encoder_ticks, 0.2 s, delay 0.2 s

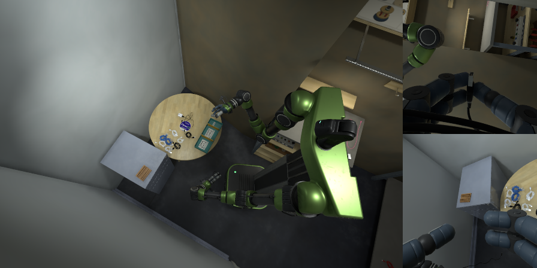R joints 39 -2 138 82 -90 97, 495 -297 796, 79 21 -57, -16 -84 -53, 30, tips 0 -24 129, 12 23 131, -12 23 131. L joints -2 20 49 34 -107 -133, 397 50 482, -70 -71 1, -4 3 -100, 1, tips 0 11 144, 12 -7 146, -12 -8 146. Torso joints 821. Base. Camera 517 309 1984, 3 -36 -93, -99 -10 1
2496,2024,3621,2978,1024,3154,30,0,-24,129,12,23,131,-12,23,131,2028,2281,2610,2439,827,540,1,0,11,144,12,-7,146,-12,-8,146,821,0,0,2048

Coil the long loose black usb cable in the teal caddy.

2495,2024,3620,2977,1025,3154,30,0,-24,130,12,23,131,-12,22,130,2143,1964,3057,2714,1103,834,0,0,-4,138,12,3,141,-12,4,141,821,0,0,2048
